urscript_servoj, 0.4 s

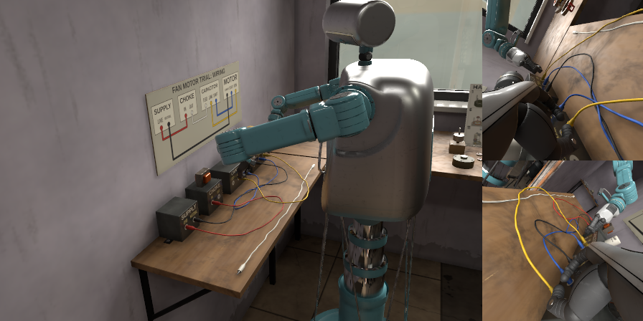R joints 61 58 -72 72 119 -64 -100, 482 -330 57, 17 6 -98, -8 100 5, 4, tips 20 33 106, 18 60 108, 6 44 63. L joints 77 16 -99 81 82 -33 -35, 485 -57 60, 28 -6 -96, 7 100 -4, 4, tips 21 -34 107, 18 -61 109, 6 -45 63. Torso joints 374. Base. Camera -125 1178 699, 41 -83 -38, -90 -43 -5
servoj([1.0566, 1.0052, -1.2516, 1.2620, 2.0734, -1.1188, -1.7404]) # right
rq_move(245) # right
set_thumb([0.020, 0.033, 0.106]) # right
set_index([0.018, 0.060, 0.108]) # right
set_middle([0.006, 0.044, 0.063]) # right
servoj([1.3436, 0.2782, -1.7265, 1.4215, 1.4283, -0.5672, -0.6115]) # left
rq_move(244) # left
set_thumb([0.021, -0.034, 0.107]) # left
set_index([0.018, -0.061, 0.109]) # left
set_middle([0.006, -0.045, 0.063]) # left
set_torso([0.374])
set_base([0.000, 0.000, 0.0000])

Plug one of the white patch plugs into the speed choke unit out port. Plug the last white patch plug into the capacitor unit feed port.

servoj([1.0357, 1.2737, -1.3176, 1.6739, 2.0271, -0.9075, -1.5039]) # right
rq_move(236) # right
set_thumb([0.018, 0.031, 0.106]) # right
set_index([0.017, 0.063, 0.108]) # right
set_middle([0.006, 0.044, 0.073]) # right
servoj([1.3816, 0.5950, -1.7572, 1.8365, 1.2487, -0.5806, -0.4176]) # left
rq_move(237) # left
set_thumb([0.018, -0.031, 0.107]) # left
set_index([0.018, -0.063, 0.107]) # left
set_middle([0.006, -0.044, 0.073]) # left
